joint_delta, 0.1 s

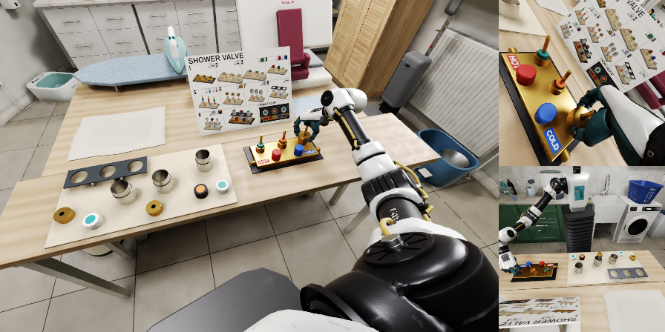R joints 26 49 73 63 -70 -31, 510 -537 61, -1 0 -100, 96 29 -1, 38, tips 15 20 124, 24 73 125, 6 73 125, -10 40 60, -21 40 55. Torso joints 335. Base. Camera 81 -44 630, 54 -32 -78, -48 -88 2

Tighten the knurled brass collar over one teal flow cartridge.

R428486598328557814485t501523494i498489498m500488497r500501497l500500499 B500500500
